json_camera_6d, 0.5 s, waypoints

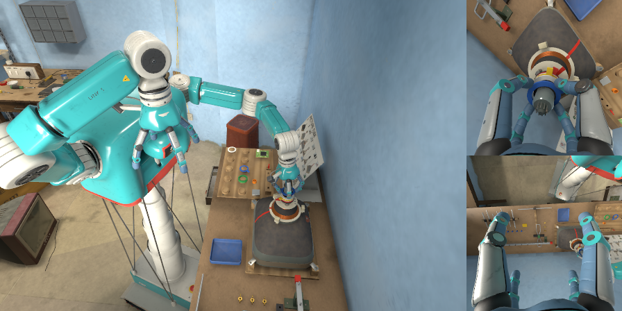R -146 -10 628, 2 77 63, 80 -39 46, 126, tips 0 -73 123, 72 0 123, 0 72 123, -72 0 123. L 206 131 1066, 13 83 55, -99 7 13, 47, tips 0 30 123, 30 0 122, 0 -31 123, -30 0 123. Base. Camera 1806, -1 -77 -63
{"right": {"position": [-0.146, -0.010, 0.628], "rotation": [-0.600, -0.501, 0.624, 0.800, -0.391, 0.455], "gripper": 0.126, "thumb": [0.000, -0.073, 0.123], "index": [0.072, 0.000, 0.123], "middle": [0.000, 0.072, 0.123], "ring": [-0.072, 0.000, 0.123]}, "left": {"position": [0.206, 0.131, 1.066], "rotation": [-0.072, 0.558, -0.827, -0.989, 0.065, 0.130], "gripper": 0.047, "thumb": [0.000, 0.030, 0.123], "index": [0.030, 0.000, 0.122], "middle": [0.000, -0.031, 0.123], "ring": [-0.030, 0.000, 0.123]}, "base": [0.000, 0.000, 0.000]}

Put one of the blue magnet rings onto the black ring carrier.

{"right": {"position": [-0.145, -0.010, 0.628], "rotation": [-0.600, -0.501, 0.624, 0.800, -0.391, 0.455], "gripper": 0.126, "thumb": [0.000, -0.073, 0.123], "index": [0.072, 0.000, 0.123], "middle": [0.000, 0.072, 0.123], "ring": [-0.072, 0.000, 0.123]}, "left": {"position": [0.205, 0.136, 1.071], "rotation": [-0.065, 0.636, -0.769, -0.998, -0.035, 0.055], "gripper": 0.032, "thumb": [0.000, 0.024, 0.121], "index": [0.022, -0.001, 0.120], "middle": [0.000, -0.021, 0.120], "ring": [-0.021, -0.001, 0.120]}, "base": [0.000, 0.000, 0.000]}
